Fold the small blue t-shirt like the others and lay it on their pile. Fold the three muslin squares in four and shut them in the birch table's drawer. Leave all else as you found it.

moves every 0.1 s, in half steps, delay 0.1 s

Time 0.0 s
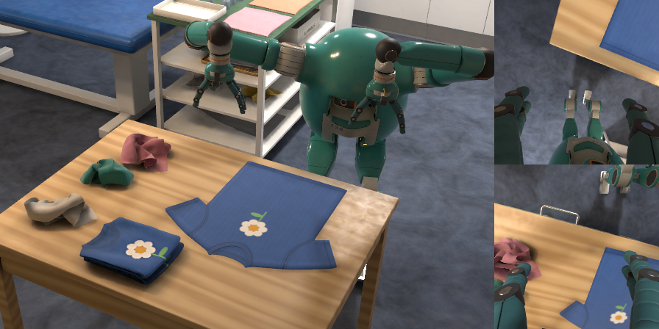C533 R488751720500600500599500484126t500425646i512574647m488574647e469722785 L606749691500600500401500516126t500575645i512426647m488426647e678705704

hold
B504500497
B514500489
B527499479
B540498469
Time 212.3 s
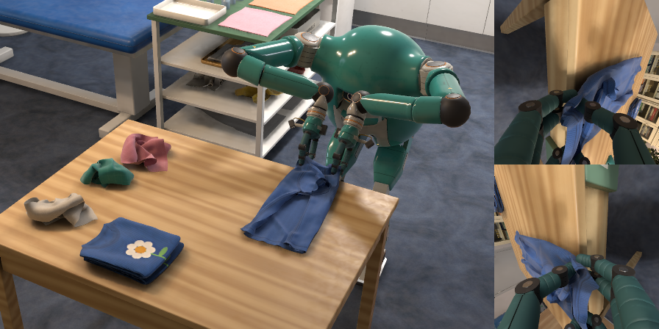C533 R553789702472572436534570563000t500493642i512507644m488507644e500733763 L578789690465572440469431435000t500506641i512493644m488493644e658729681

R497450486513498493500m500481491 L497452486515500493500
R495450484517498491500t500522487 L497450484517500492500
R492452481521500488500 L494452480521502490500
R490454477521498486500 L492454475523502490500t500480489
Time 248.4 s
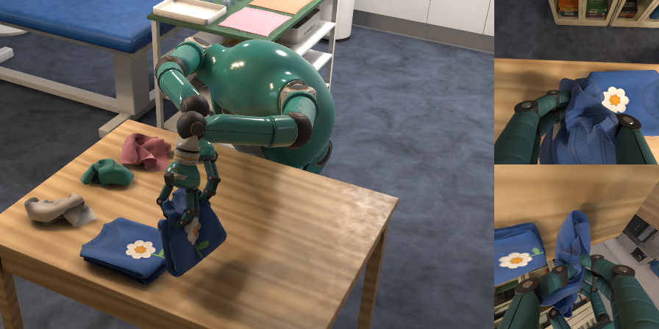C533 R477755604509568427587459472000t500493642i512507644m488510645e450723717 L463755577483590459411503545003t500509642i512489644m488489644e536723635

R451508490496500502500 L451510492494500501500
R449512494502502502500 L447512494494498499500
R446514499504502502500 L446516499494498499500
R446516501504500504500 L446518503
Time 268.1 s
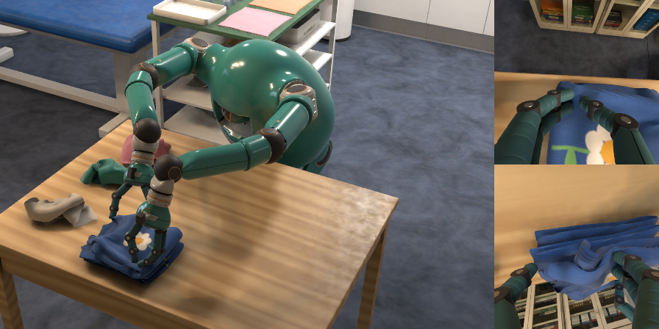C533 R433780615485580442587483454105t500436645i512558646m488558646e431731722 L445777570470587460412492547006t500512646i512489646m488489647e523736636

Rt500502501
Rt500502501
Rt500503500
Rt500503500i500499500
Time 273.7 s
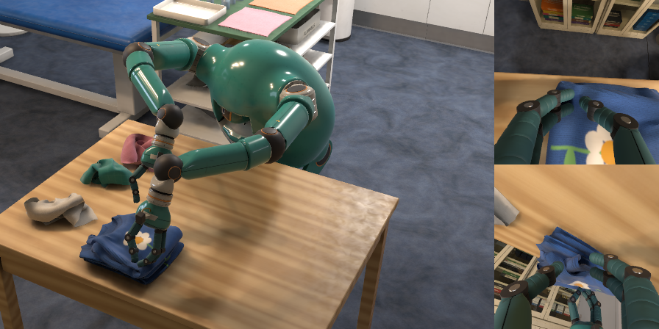C533 R442774627475577441594534504036t500473646i512526647m488526646e427716728 L445777570470587460412492547006t500512646i512489646m488489647e523736636

R500504502506472524500t500501500i500499500m500499500
R498502502506472524500t500503499i500498499m500498500
R498502500504472524500t500501500i500499500m500499500
R498502500504474524500t500503500i500498500m500499500
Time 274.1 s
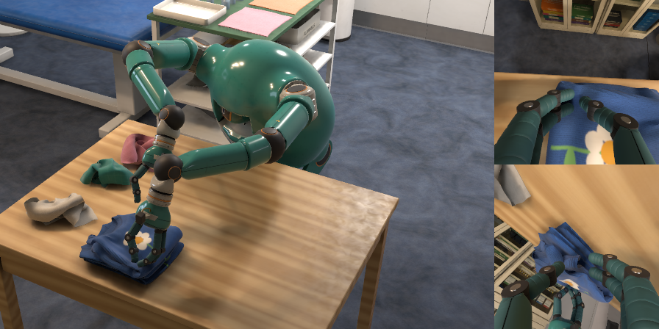C533 R442775627474574438583549524032t500475645i512524646m488524646e427716729 L445777570470587460412492547006t500512646i512489646m488489647e523736636

R498502500506474524500t500500501i500499500
R498502500506474526500
R500502500506476528500t500499500e510486501
R500502500508478527500
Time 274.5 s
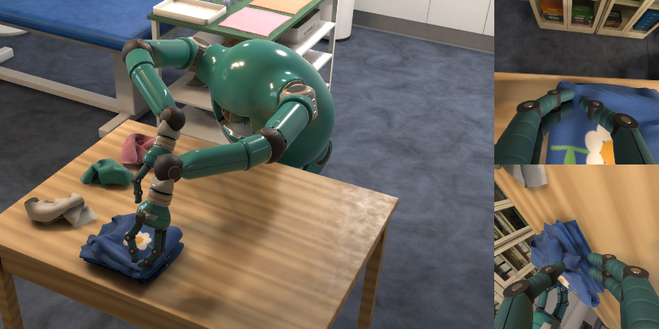C533 R441775627472572436566563541031t500475646i512523646m488524646e427714729 L445777570470587460412492547006t500512646i512489646m488489647e523736636

R500502500508478527500t500501499i500499500m500499500
R498504500508476527500
R500504500508476527500t500501500
R500504500508478525500t500502500i500499500m500499500
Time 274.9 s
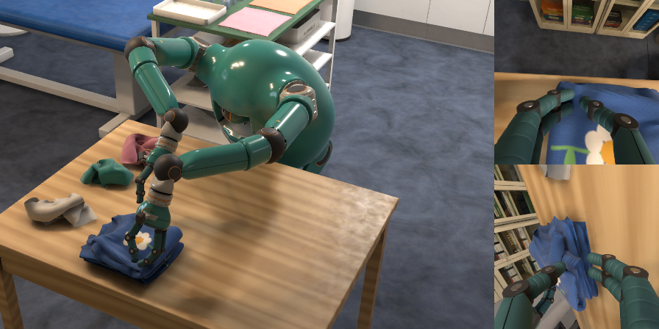C533 R441775628468570435544571555030t500476645i512523646m488523646e429712729 L445777570470587460412492547006t500512646i512489646m488489647e523736636

R498502500508478527500t500500501i500500501m500500501
R498502500506476528500t500503499i500498500m500498500
R500504500506476528500t500501500i500499500m500499500
R498504500508476527500t500499500m500499500
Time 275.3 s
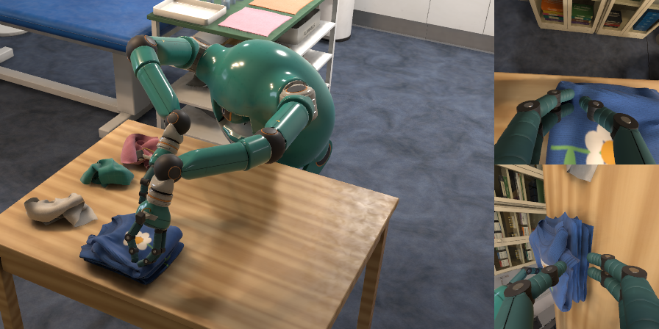C533 R441776628466566433519574564027t500478645i512522647m488522647e430711729 L445777570470587460412492547006t500512646i512489646m488489647e523736636

R500502500508476527500t500499500m500499500
R498504502508478525500
R498504500508478525500t500501500i500499500m500499500e510488501
R498504500508478527500t500503499i500498499m500498499
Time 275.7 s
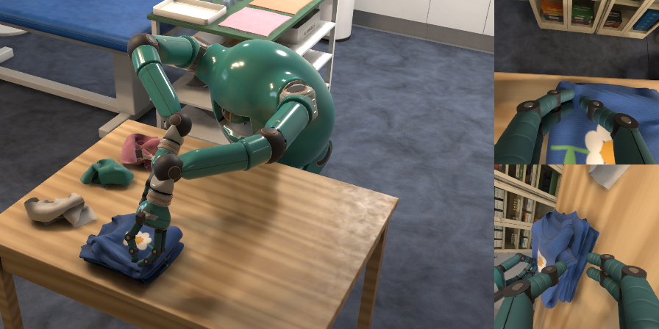C533 R441776628465564431492571570027t500477645i512522647m488521647e432709729 L445777570470587460412492547006t500512646i512489646m488489647e523736636

R500502500508478527500t500500501i500499500m500499500 Lm500497501
R498504500509478529500t500502500i500498500m500498500e498502500
R498504500509478529500t500499500i500500501m500500501
R498506500509480529500e492512499
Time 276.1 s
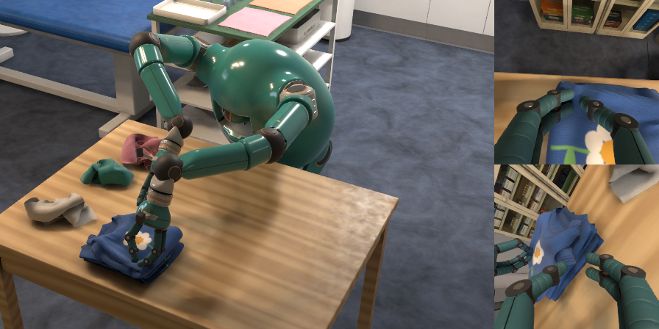C533 R440777628463560429466562570024t500479645i512520647m488520647e433709729 L445777570470587460412492547006t500512646i512489646m488489647e523736636

R500504498509480529500t500500501
R498506498509480529500t500501501
R500504498509480529500t500501500i500499499m500499499e502500500
R498504500509480529500i500499500m500499500 Lm500498501
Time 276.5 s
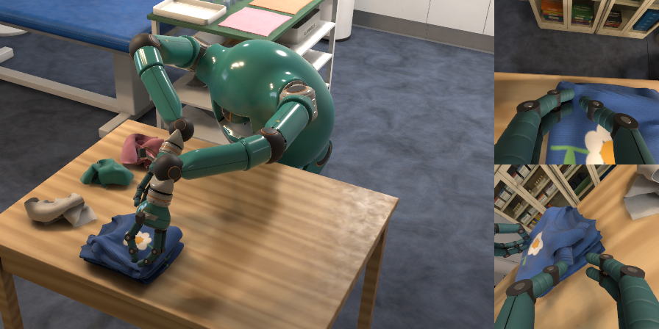C533 R440778628461556427443548567024t500479646i512520647m488520647e433710728 L445777570470587460412491547006t500512646i512489646m488489647e523736636

R496504500508480527500m500499500
R498504498511480529500e502502498
R498506498511480529500i500499500e492510499
R498506498509480529500t500501500
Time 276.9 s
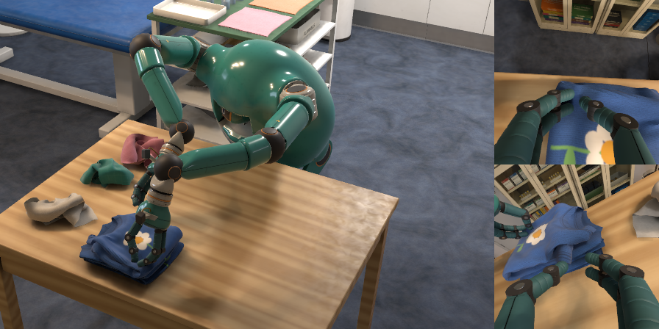C533 R440778628460553425425528560023t500479645i512520647m488520647e432711728 L445777570470587460412491547006t500512646i512489646m488489647e523736636

R496504498508480527500
R500504500506486520500
R498500500503494510500
hold
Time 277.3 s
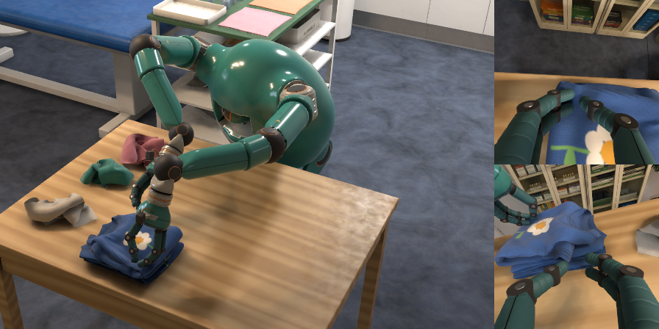C533 R439779628461550423416515552022t500480645i512519647m488519647e433710728 L445777570470587460412491547006t500512646i512489646m488489647e523736636

hold
R502506496498498502500
R503508492497496506500
R503512490497496512500
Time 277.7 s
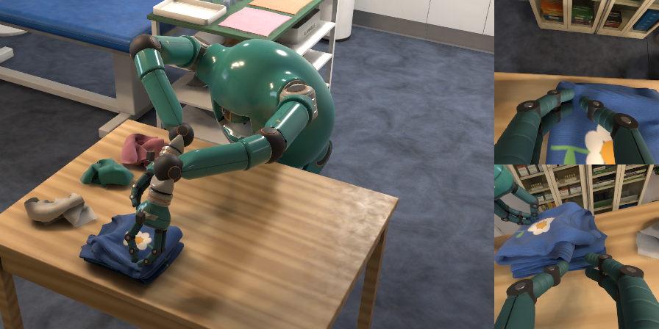C533 R440780627461548422415513551022t500480645i512519647m488519647e433711727 L445777570470587460412492547006t500512646i512489646m488489646e523736636

R503512486497494514500
R501512486495494516500
R497510486495494514500
R495508486497496510500
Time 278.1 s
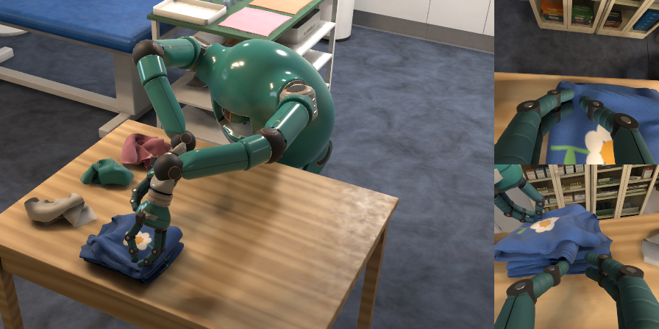C533 R440782624459541419412505547022t500480645i512519647m488519647e436714725 L445777570470587460412492547006t500512646i512489646m488489646e523736636

R493504485499498506500
R493504485498498504500
R492504483498498504500
R493504487498498504500
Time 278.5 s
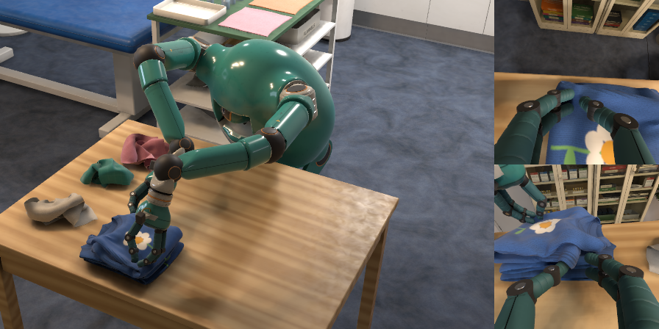C533 R438782621458539418411502546022t500480645i512519647m488519647e436717723 L445777570470587460412492547006t500512646i512489646m488489646e523736636

R495502488
hold
Rt500498501
hold
